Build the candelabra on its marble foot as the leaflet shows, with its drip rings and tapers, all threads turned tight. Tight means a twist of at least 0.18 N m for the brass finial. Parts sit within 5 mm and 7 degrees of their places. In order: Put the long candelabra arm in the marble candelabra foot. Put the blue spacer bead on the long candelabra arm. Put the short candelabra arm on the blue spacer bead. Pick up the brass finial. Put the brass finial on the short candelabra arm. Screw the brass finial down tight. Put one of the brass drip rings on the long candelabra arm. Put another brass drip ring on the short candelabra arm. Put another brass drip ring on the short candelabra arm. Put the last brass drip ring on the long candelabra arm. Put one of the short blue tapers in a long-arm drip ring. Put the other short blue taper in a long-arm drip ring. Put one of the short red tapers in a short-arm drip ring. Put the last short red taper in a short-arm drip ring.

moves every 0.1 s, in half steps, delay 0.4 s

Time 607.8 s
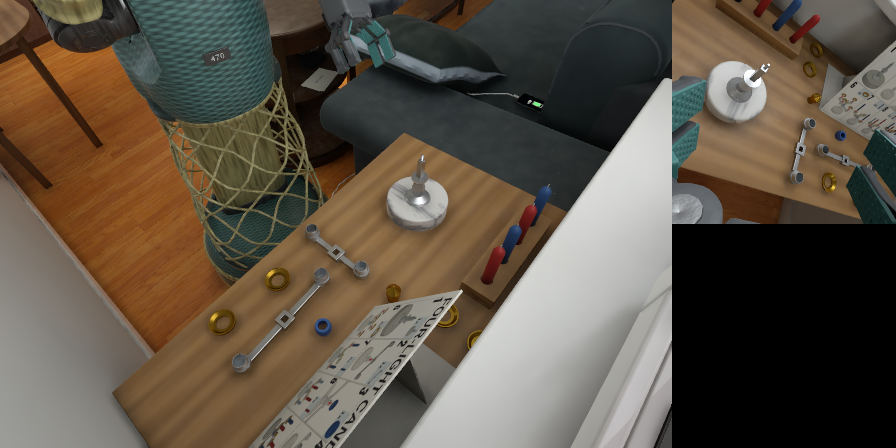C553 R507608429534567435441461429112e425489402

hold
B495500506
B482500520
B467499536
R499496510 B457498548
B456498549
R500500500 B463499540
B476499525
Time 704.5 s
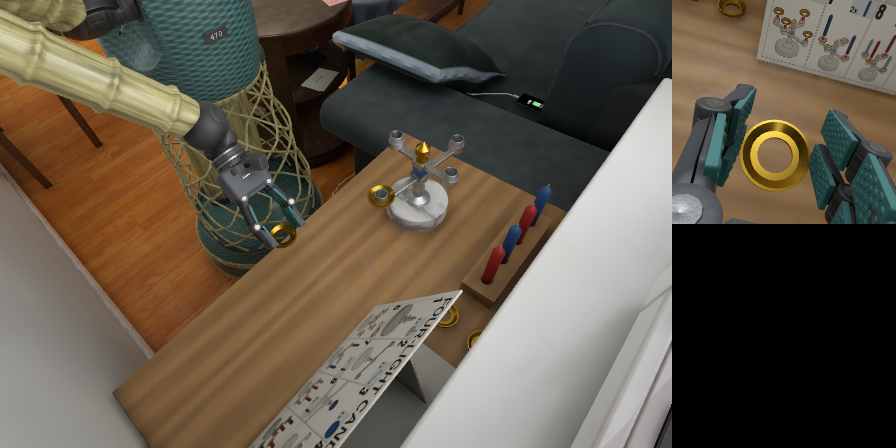C553 R463645362552567447429499430054e360516364

R571472558500488500500
R580488565500488500500e576486523
R582496571500486500500e584492521
R583500573500486500500e584498521
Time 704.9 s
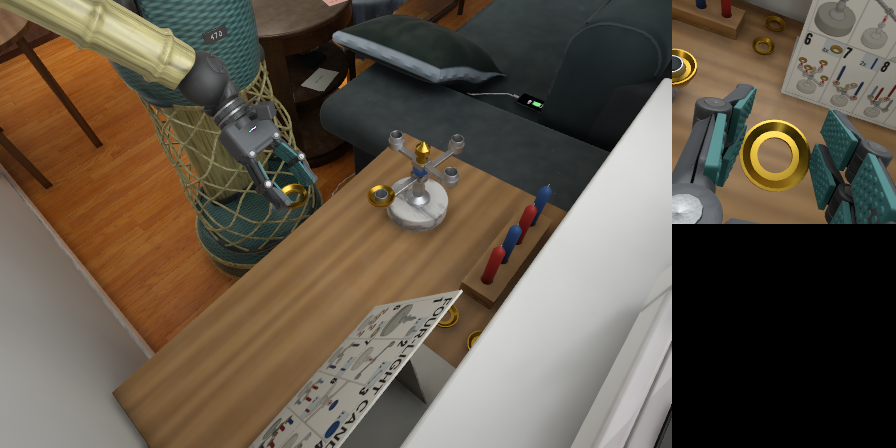C553 R472625370557567452436499423054e361499377

R584500571500486498500e582502521
R584502571500486498500e580504525
R582500571500486500500e579502527
R581502573502486500500e577504529
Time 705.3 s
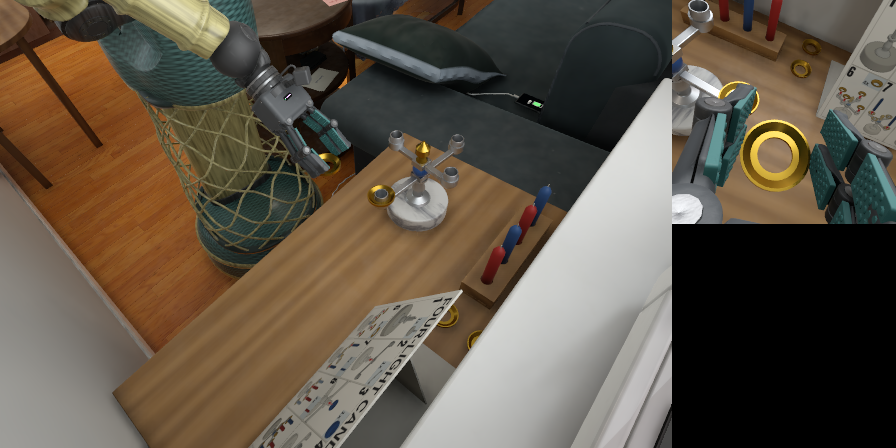C553 R490621386561567458445499417054e381494384

R580504569502486498500
R567518556500488498500
R548532542500488500500
R528536524
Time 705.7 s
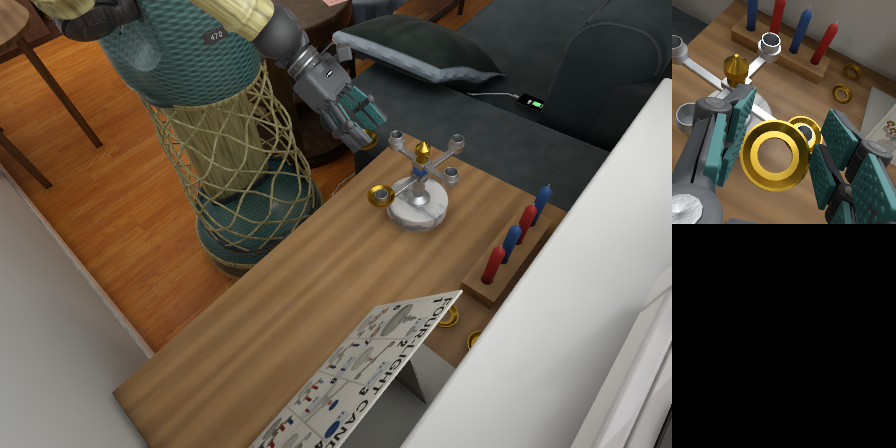C553 R506622400565567464452499412054e395494390

R511534509500494500500
R502522502
hold
hold
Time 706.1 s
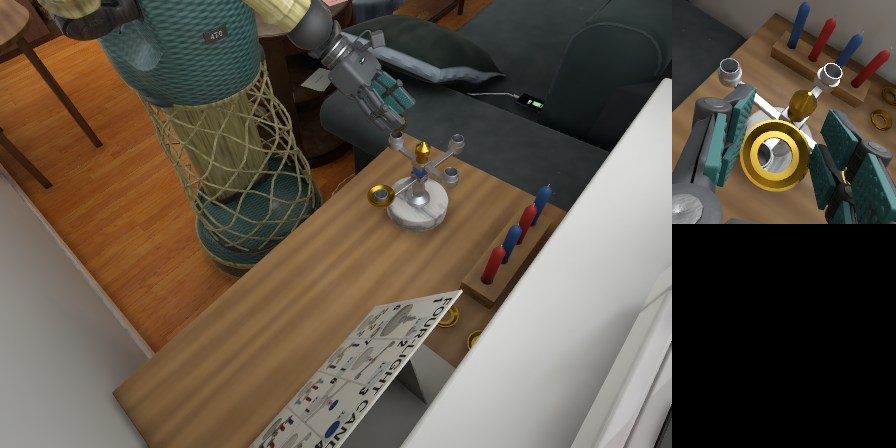C553 R521627414568567471461499408054e412500393

hold
R500500500
hold
hold
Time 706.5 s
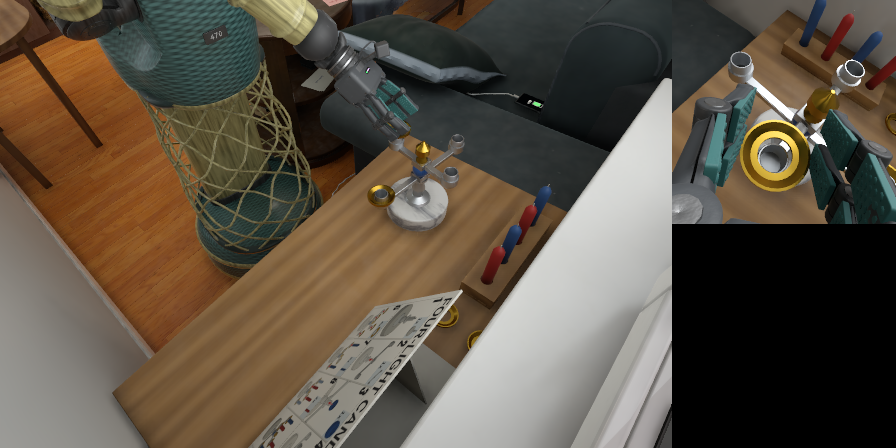C553 R522630414569567472463499407054e413503391

hold
R498506500500500498500
R498512500e505512492
R498518500e507516491
R500520502e509518491
R500518502e509516491
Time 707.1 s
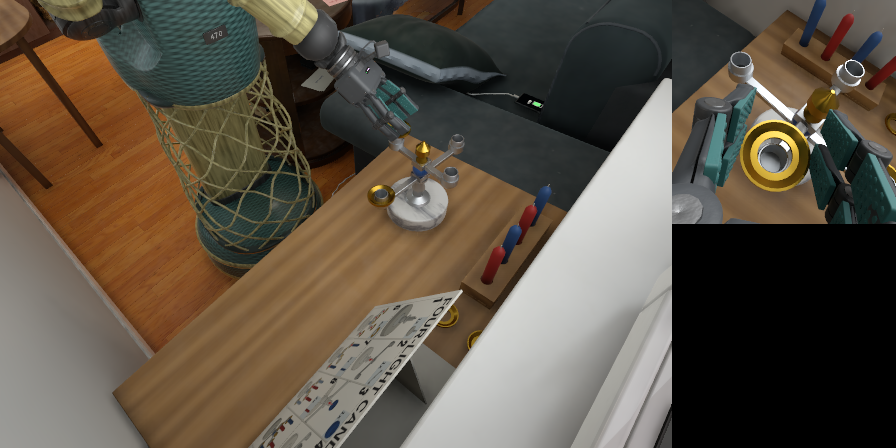C553 R522630414569567472463499407054e413504390

R500512500e507512493
R500508500e504508496
Re500502500
hold
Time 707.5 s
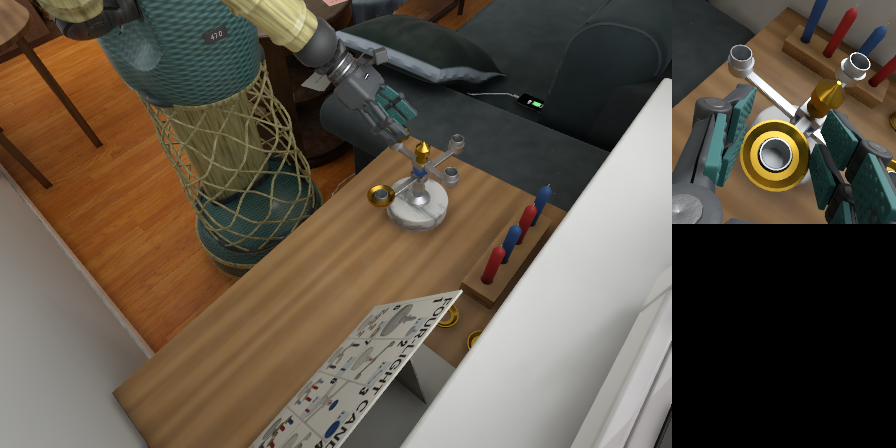C553 R522634415569567472463499407054e414507389

hold
R500500500500500500517
hold
hold
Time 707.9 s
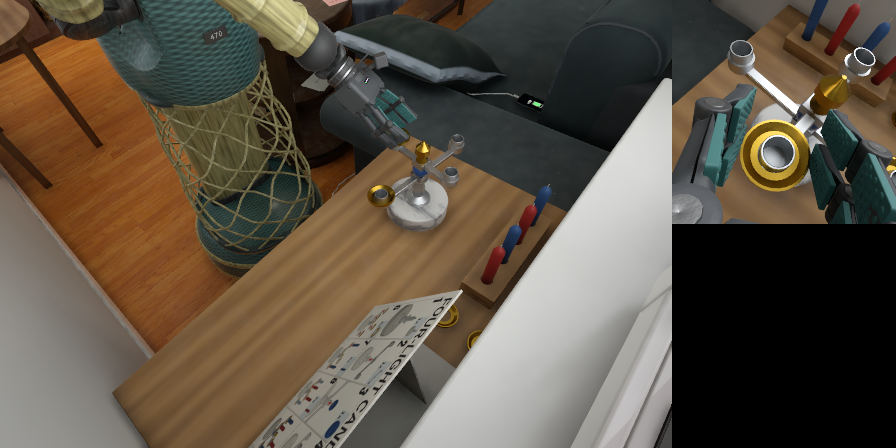C553 R522636414569566472463499407054e415508388

hold
R500498500
R498486498
R497468494500502500500
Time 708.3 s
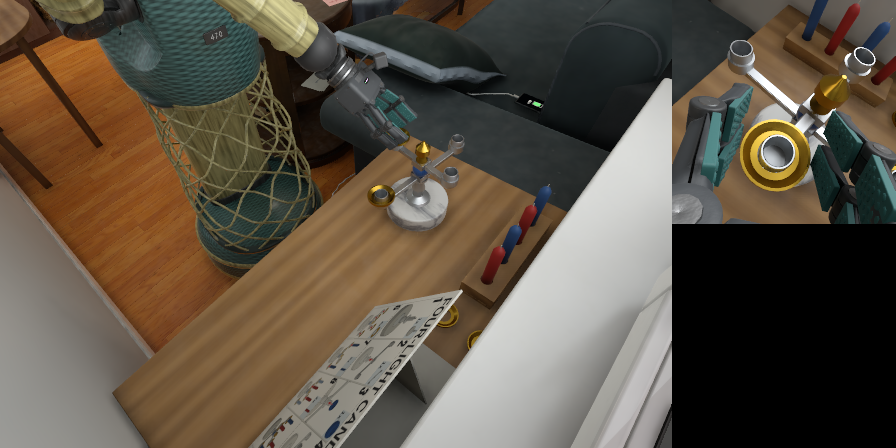C553 R522636414569566472463499407071e415508388

R498450482
R501438468500504498500e464450523
R504430449500508498500e460446530
R509428437500510498500
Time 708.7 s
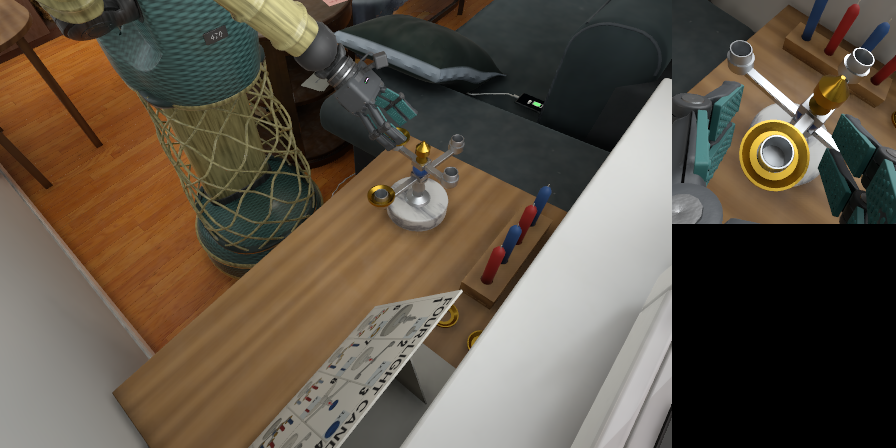C553 R522634414569566472463499407071e413506389

R510440433500508498500
R510460427498510498500
R510496427498510500500
R512526427498510500500e510528475
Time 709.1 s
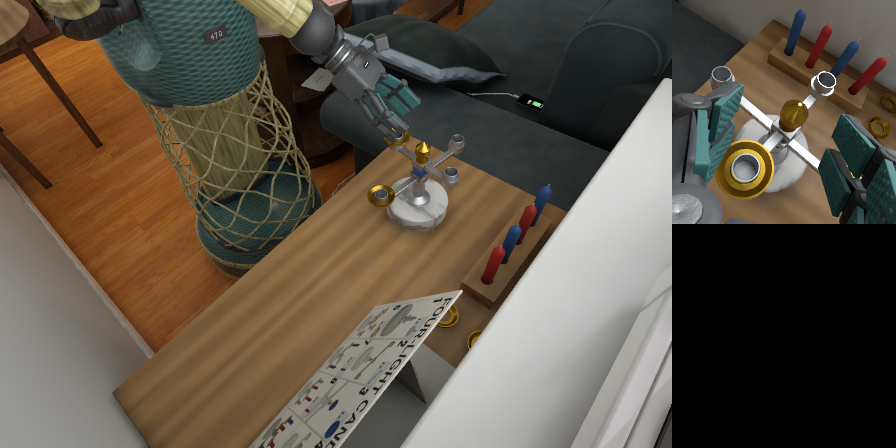C553 R522620405569566469458500409071e404495394

R514552425500510498500e516550456
R511564423500510496500e520562448
R509570423498510498500e519568446
R510568427498508498500e518570448
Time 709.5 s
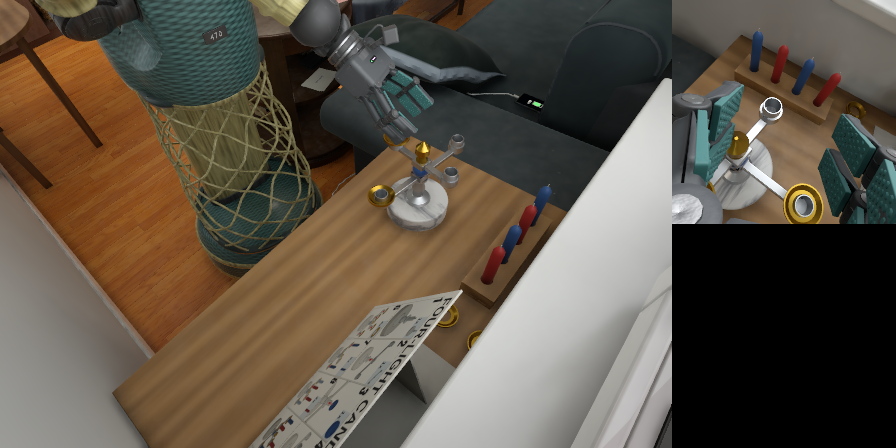C553 R525615390567565464452500412071e402496392

R512570425498510498500
R511570423498510498500
R512570425498510498500
R510568425498510496500
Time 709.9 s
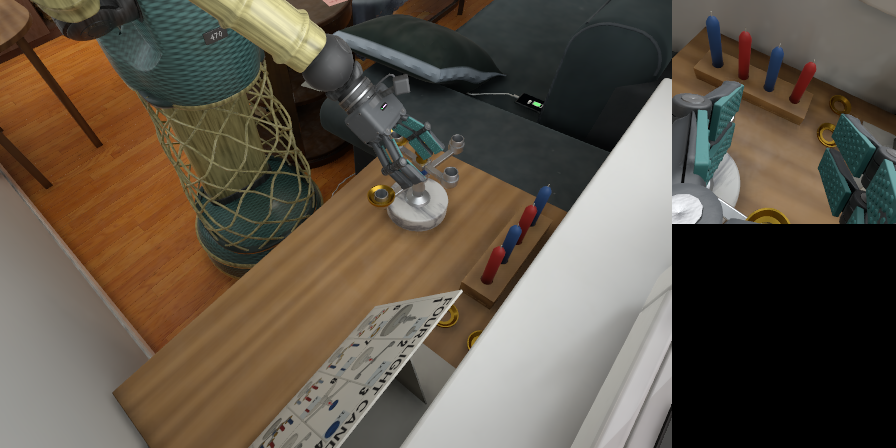C553 R528628373565564459446500416071e407509381

R510568427498508496500e515572467
R510570427500508498500e518570472
R512568431500508498500e520570476
R513564439498508498500e518568478
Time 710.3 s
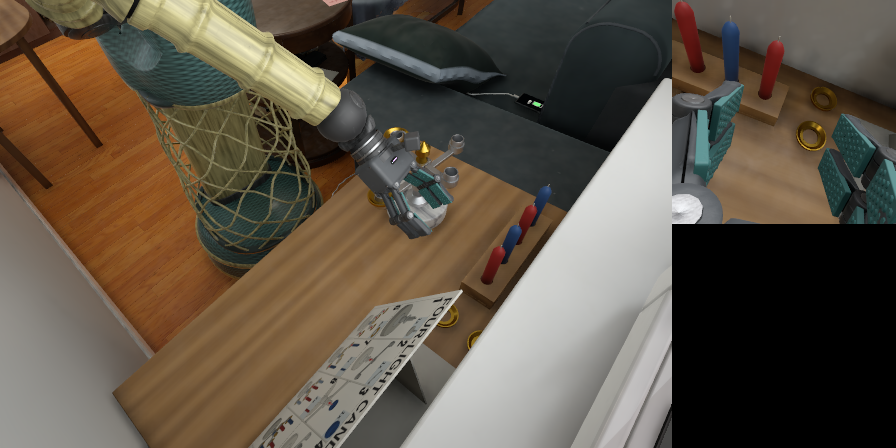C553 R531644356562563453440500420071e410525372

R510554455498506498500
R510540471
R507520485
R504506496500502500500
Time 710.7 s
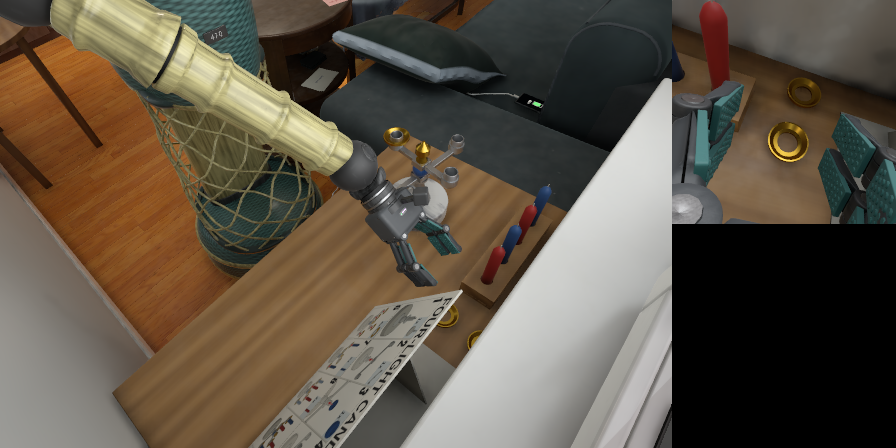C553 R533659340560562449435501424071e415540367

hold
R500498502
hold
hold
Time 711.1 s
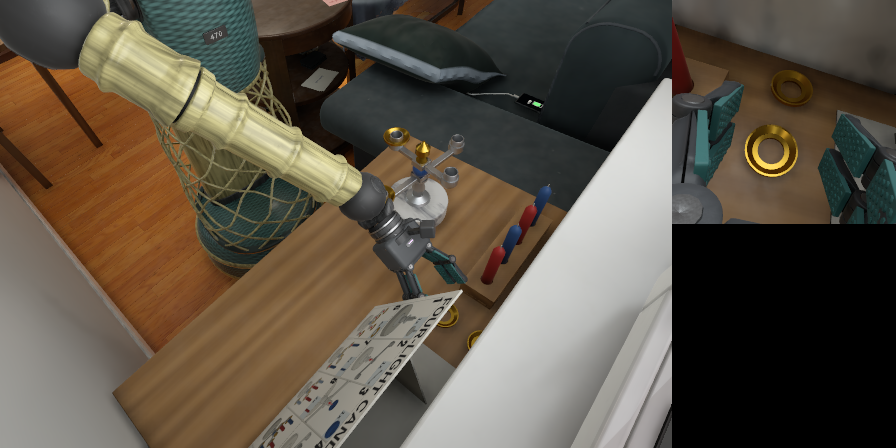C553 R535666334559561448434500425071e416546366

R504510498
R508520495
R509530493498498500500
R509532493
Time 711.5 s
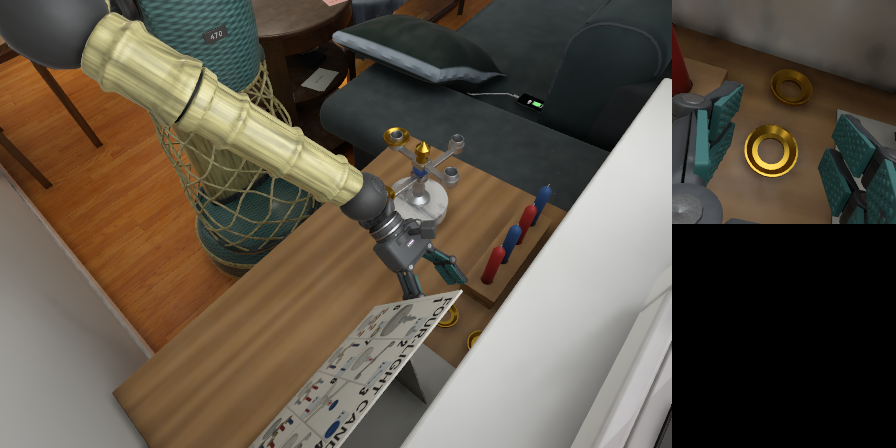C553 R535666334559561447433500426071e416546366

R509532491
R509528491
R508524495500500502500
R506514495
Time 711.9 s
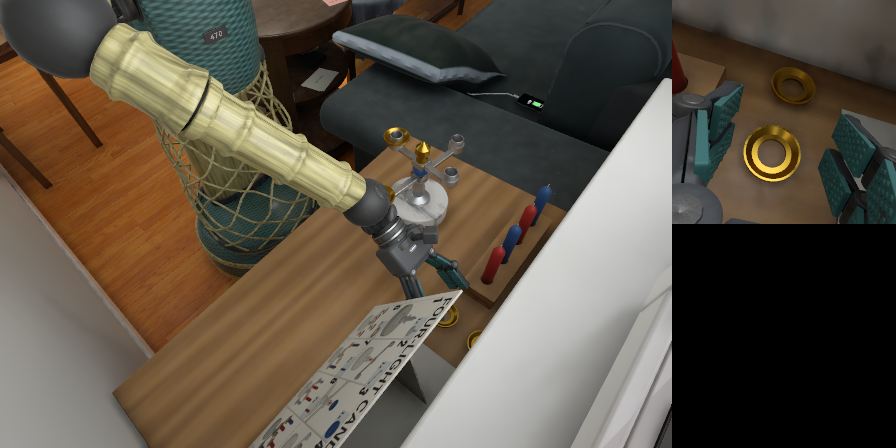C553 R536671333559561447434500425071e418552365

R502508498500500500500
hold
hold
R500498502500500500475
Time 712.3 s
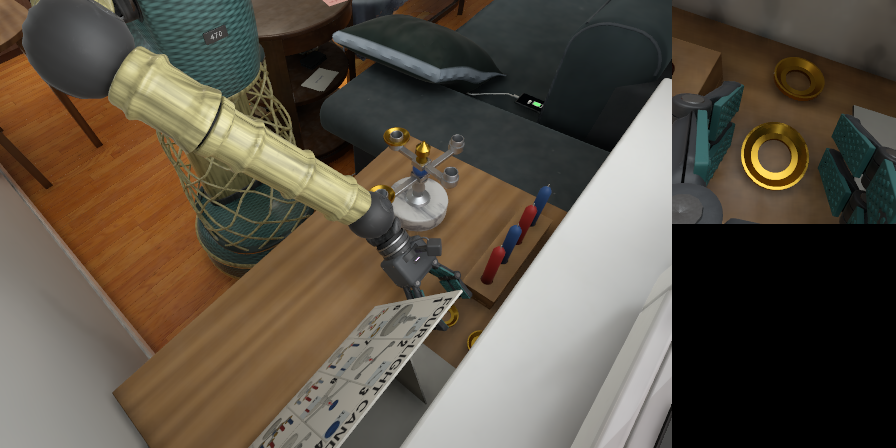C553 R539677331559561447434499425071e421556365

R500498502
hold
hold
hold
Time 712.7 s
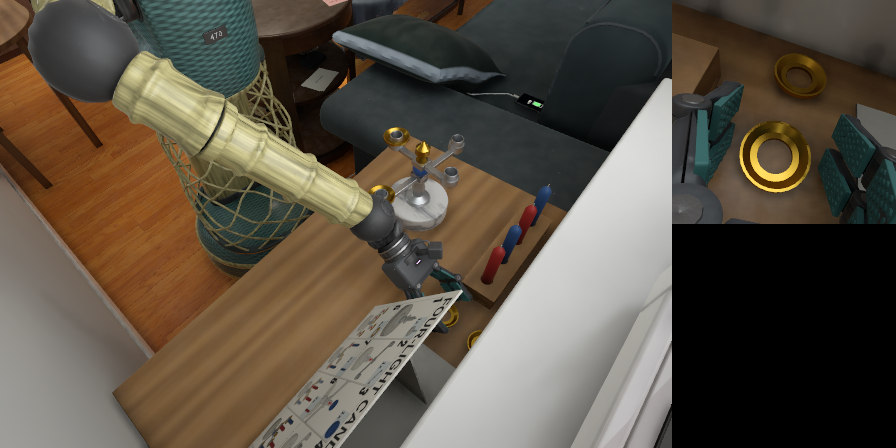C553 R539677331559561447434499425071e420557365

hold
R500482500e503482506
R500462504e501464510
R501438512500502500500e499446516
R504420518e500430524
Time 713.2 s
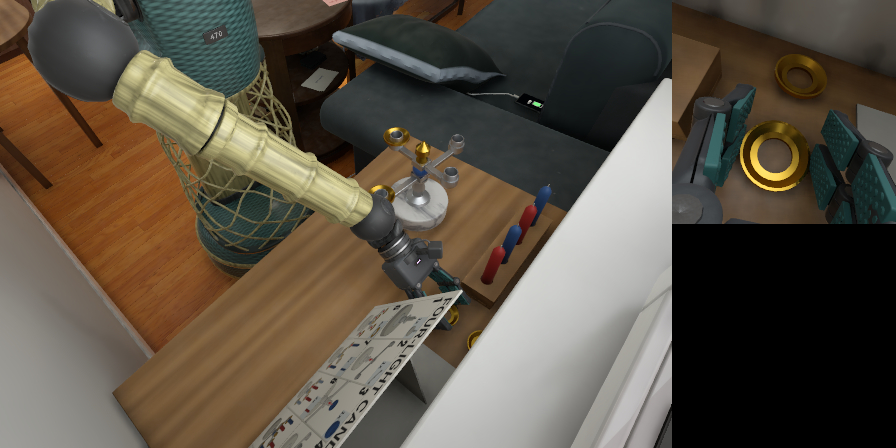C553 R539677331559561447434499425055e420557365

R504406524500504502500
R505400532500506502500
R505394536500506500500
R505394536500506500500e500410550
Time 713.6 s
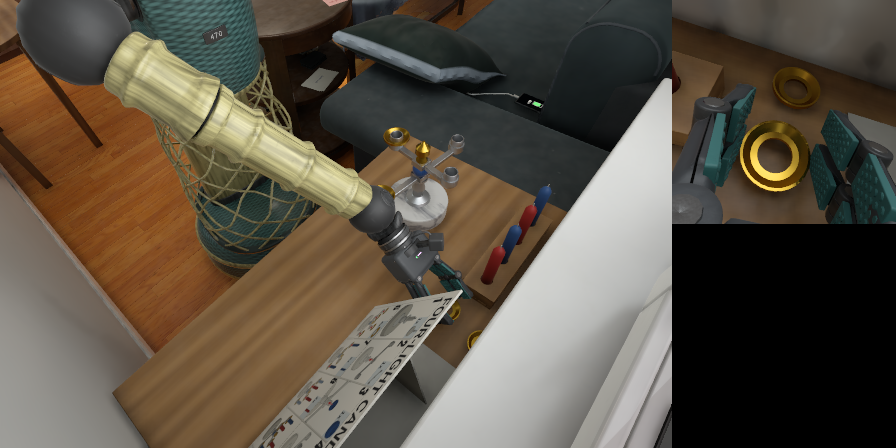C553 R539670332559561447433500425055e420550366

R505396536500506502500
R505398540500506502500
R508412549500506500500
R509432561500506500500
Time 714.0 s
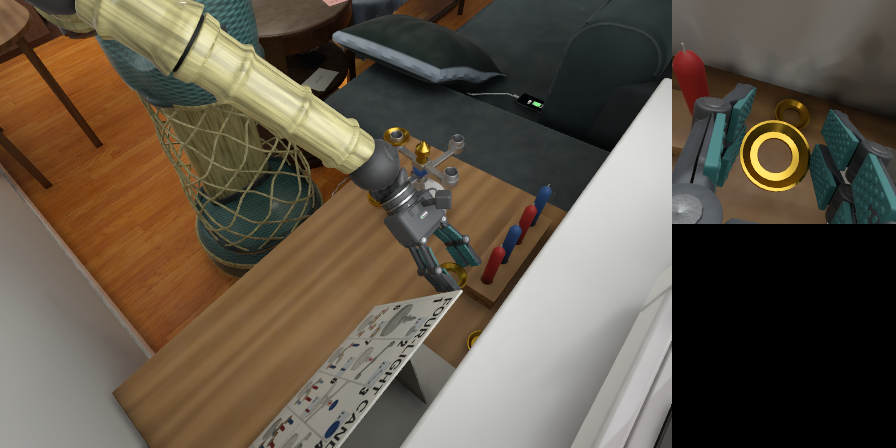C553 R539648338557561445431500428055e419532374

R511460579498508500500e523456554
R514480597500508500500e533468553
R517494603500506500500e539480551
R515506603500506502500
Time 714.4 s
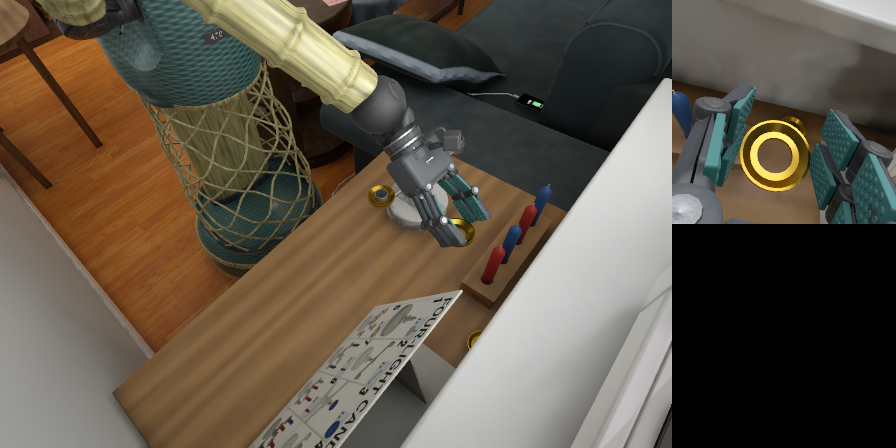C553 R540625349554561442428499431055e419511388

R512520593
R511532581500504500500
R507538554500504500500
R505534530
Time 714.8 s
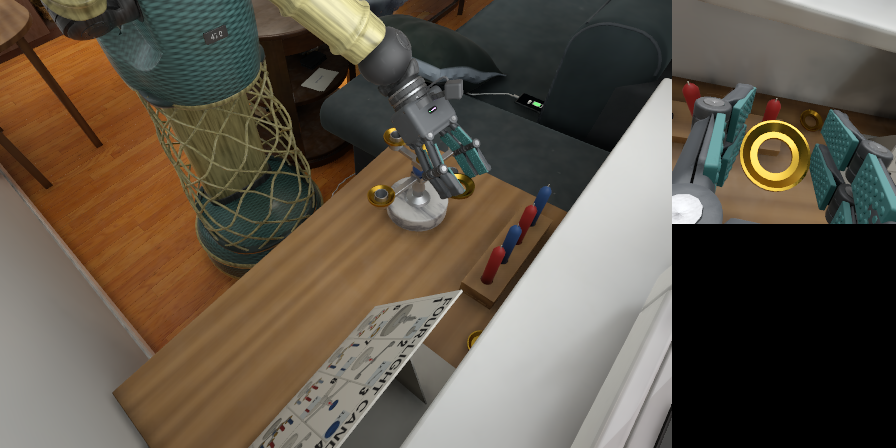C553 R543621367552561440424499435055e424506397

R501520512
R501508506
hold
hold
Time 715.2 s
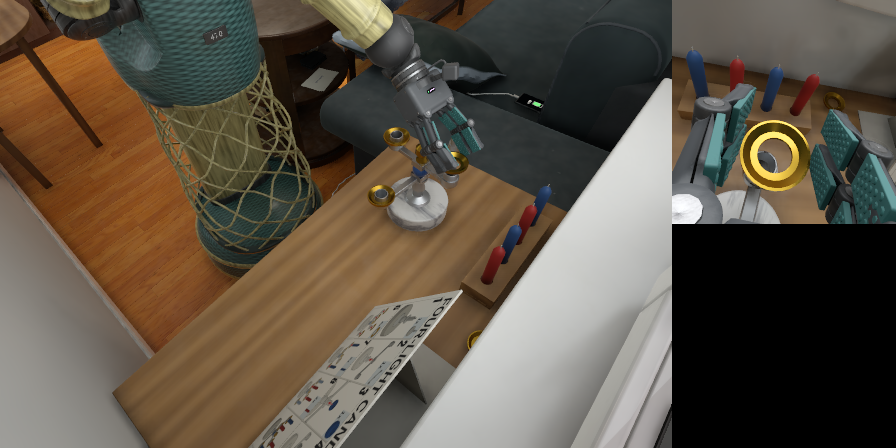C553 R545628385549561438422499438055e434509404

hold
hold
hold
R500502496
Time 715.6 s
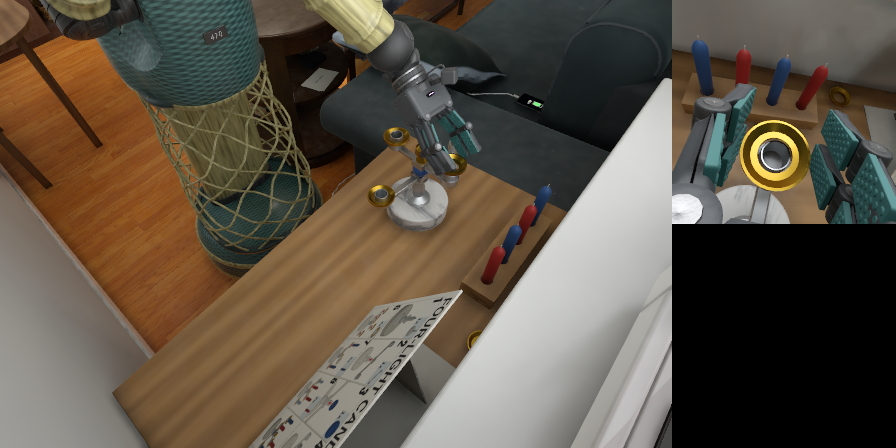C553 R545630386549561438422499437055e435510404

R499506494
R499510494
R500514496
R502516500
R500516500e510508501
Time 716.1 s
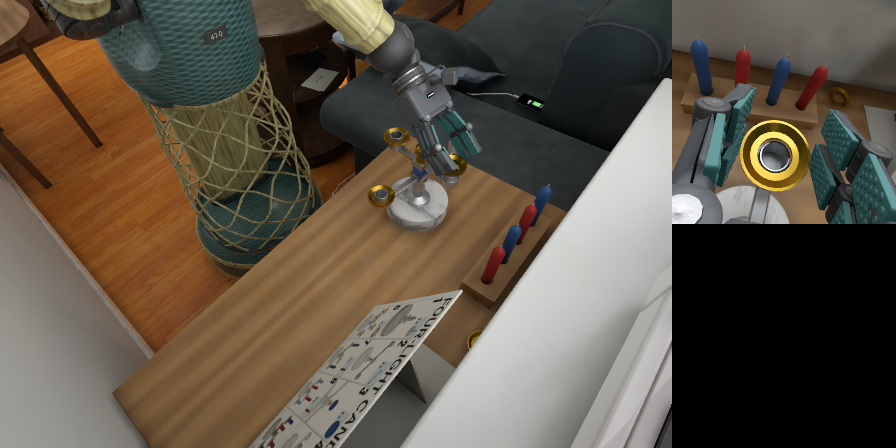C553 R545631386549561438422499437055e435510404

R500514500e508506503
R500510500
R500506500
hold
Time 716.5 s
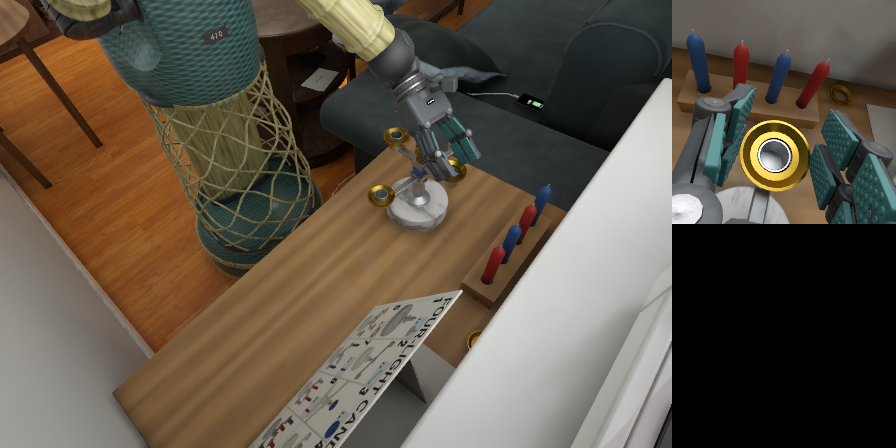C553 R545634385549561438422499437055e436512403

hold
R500502500500502500517
hold
hold
R500498500
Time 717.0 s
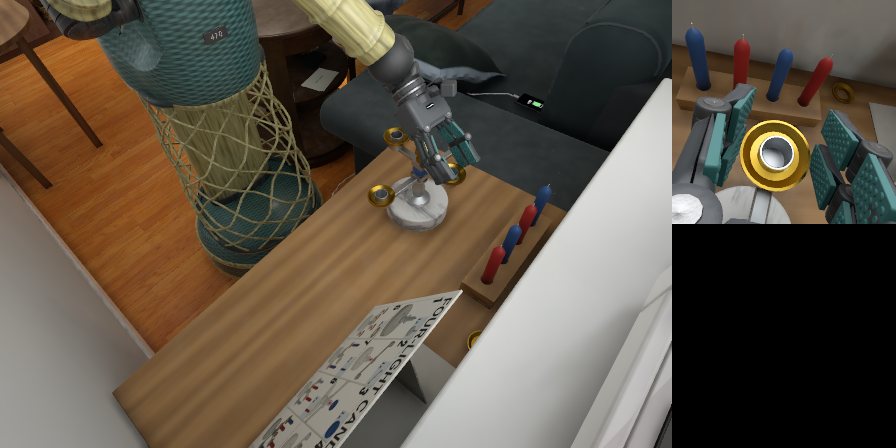C553 R545636385549561438422499437055e437513403

R498490500
R498478498
R499470484500498500500
R499464464
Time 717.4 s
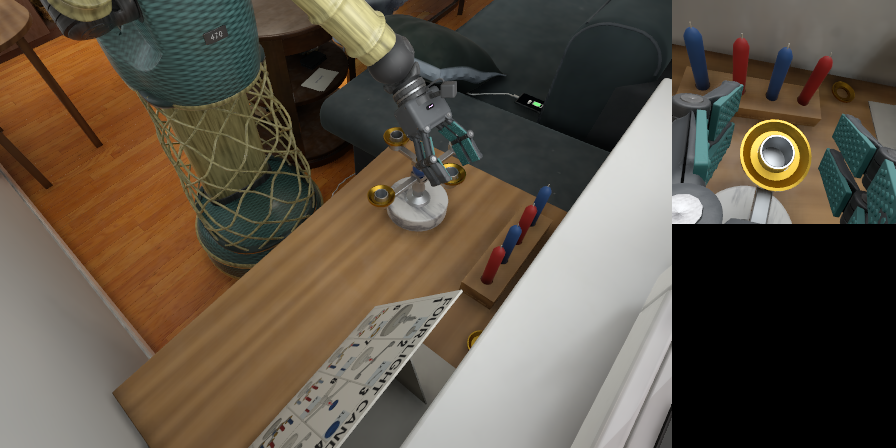C553 R545636385548561438422499438072e437513403

R499464438500496500503
R503468417e465494471
R504472403500496498500e467500467
R505474399500494498500e467504467
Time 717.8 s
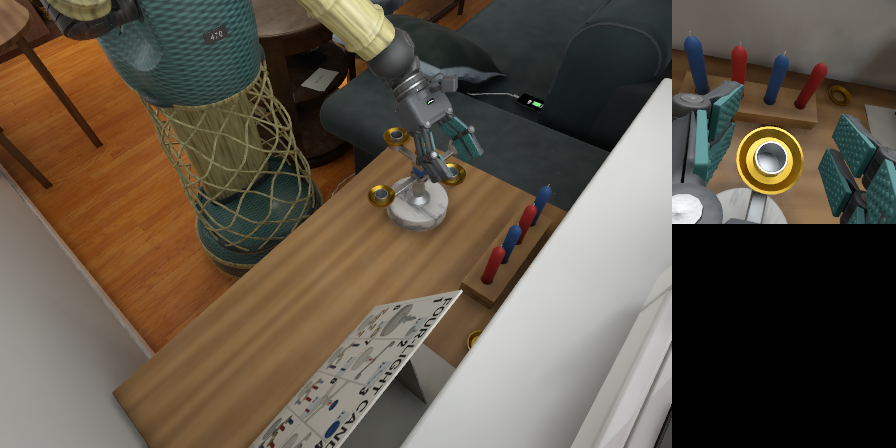C553 R545631382549561438422499437072e433510402

R503474397500494500500
R503474399500494500500
R504482405500494498503
R505498413
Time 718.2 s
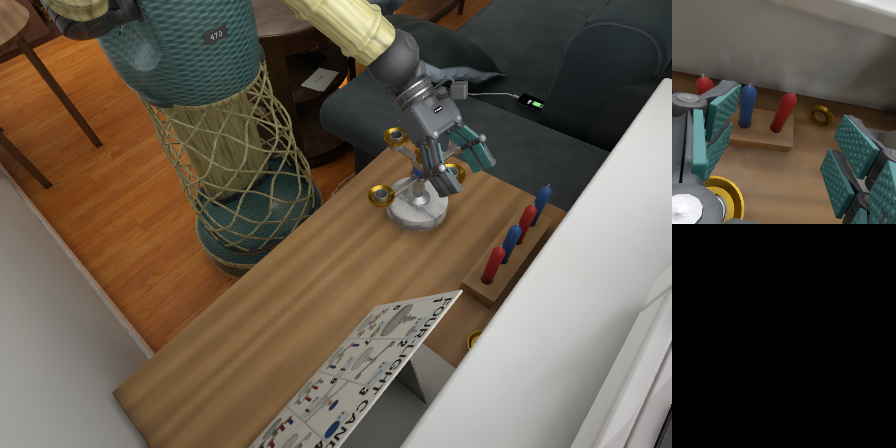C553 R546624364551561439424499435075e426510395

R504526425498496498503
R503554442498494500500
R502578454500494500500e509562461
R503590462500496498500e510574457
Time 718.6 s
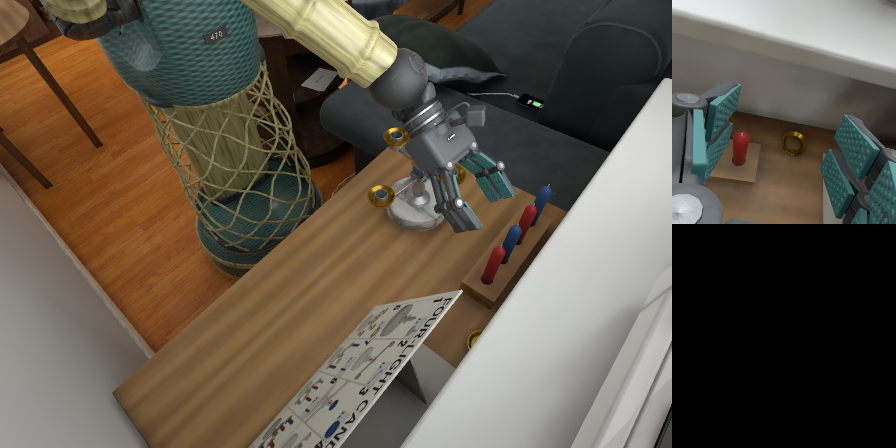C553 R547620345554561442427500432077e422512390

R503596466500496498503e506584453
R501600466500494498500e504588455
R501598466
R503594470498496498500
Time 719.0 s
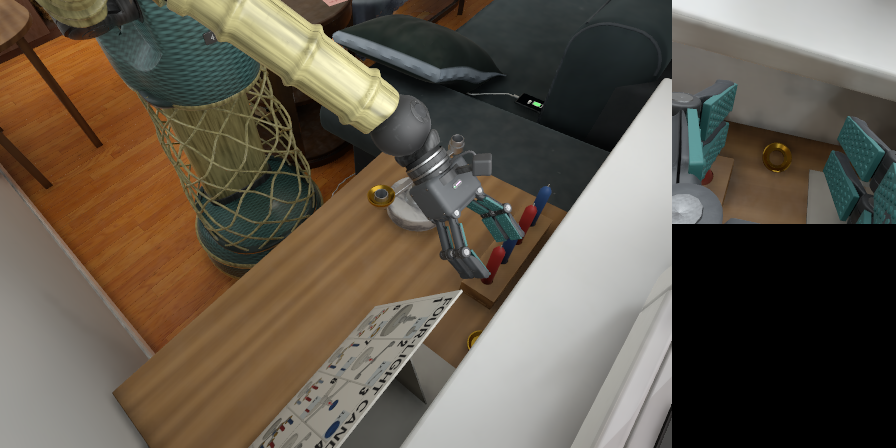C553 R548633330556561444429500429080e423527379

R506582475498496498500
R504564482
R505538490500498500500
R504516498
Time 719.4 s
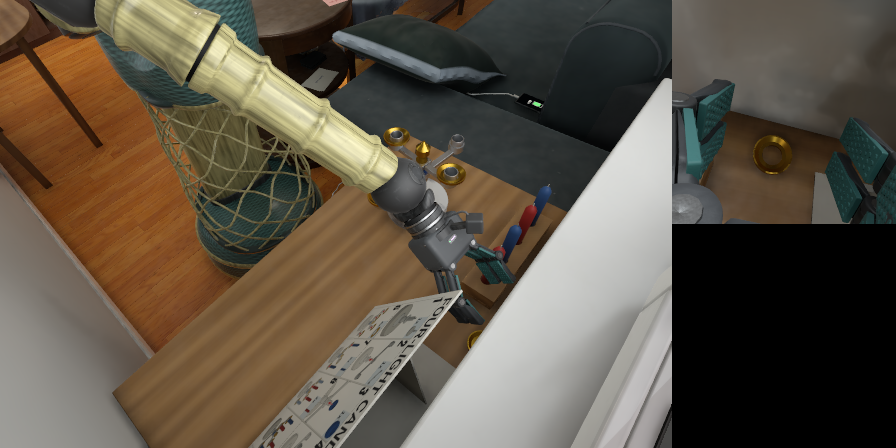C553 R548651323558560445431500427083e424541373

hold
hold
R498500500
hold
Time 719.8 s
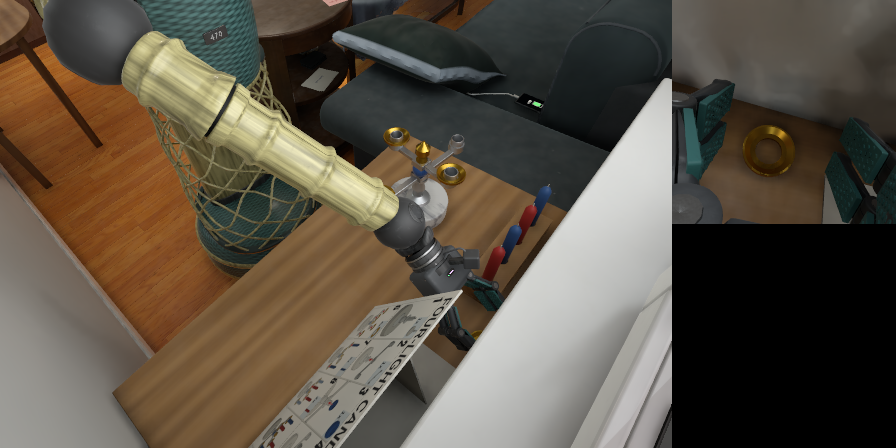C553 R550666318560560446433500426083e426555369

hold
R504510498
R508520495500500500497
R512530495
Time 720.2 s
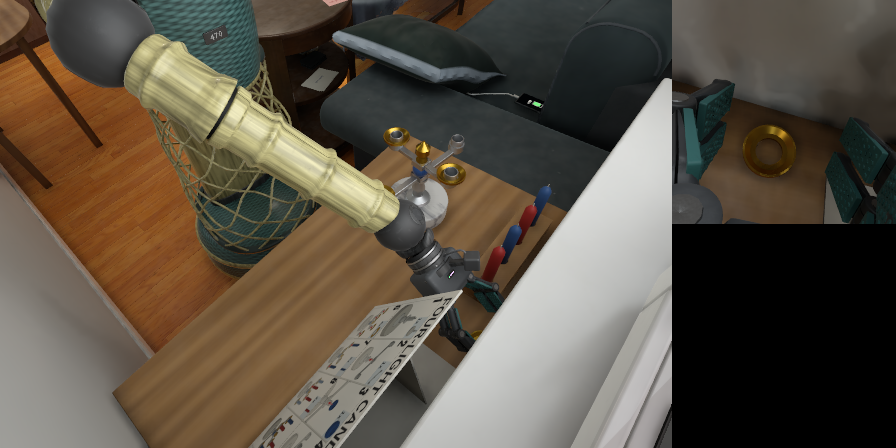C553 R550666318560560446433500426083e425555368

R513532493500500500494
R511530493
R509528491500500500495
R507522493
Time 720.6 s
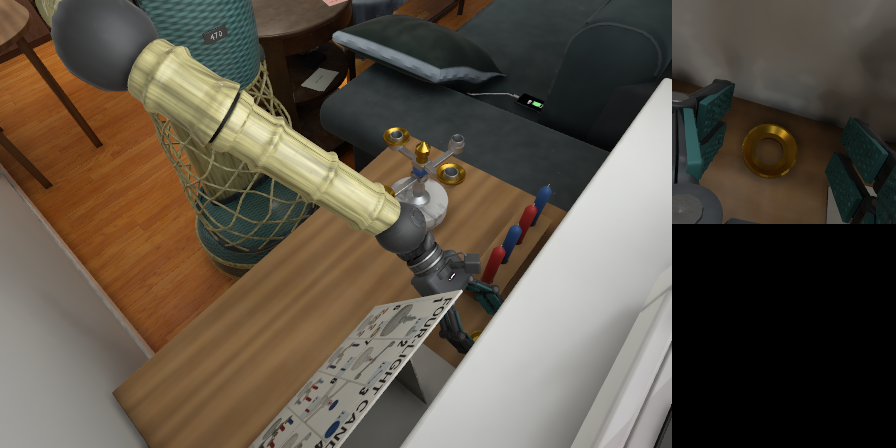C553 R551669317560560446433500426079e427559368

R504516496
R502506500
R502500500e504502502
Re500498502
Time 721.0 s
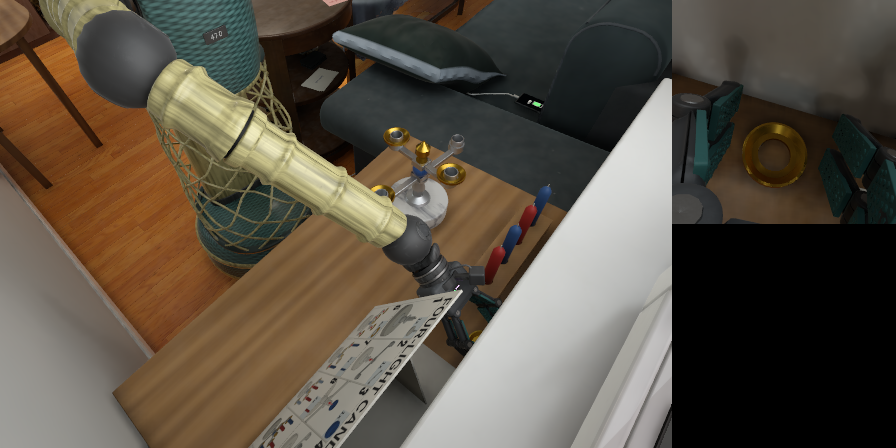C553 R553676315559560447433500426070e430565369

R500500500500500500476
hold
hold
hold
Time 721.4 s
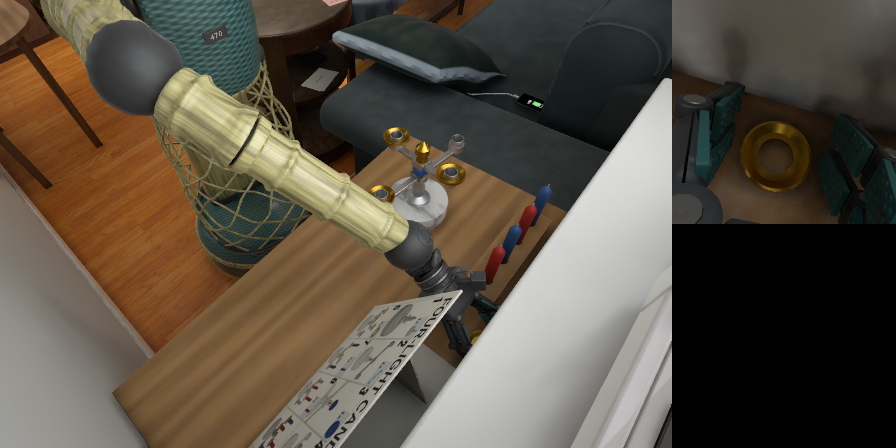C553 R554677315560560447433500425070e430566369

hold
hold
R498482504
R495464508e492464503
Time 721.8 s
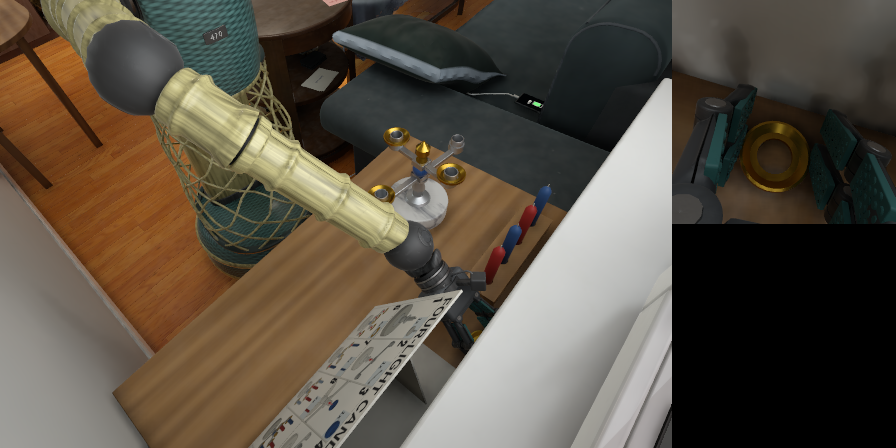C553 R554677315559560447433500425053e430567369

R489440515500498500500e486442503
R486426523500494500500e480428504
R485412531500492500500
R481406538500492500500
R480400542500492500500
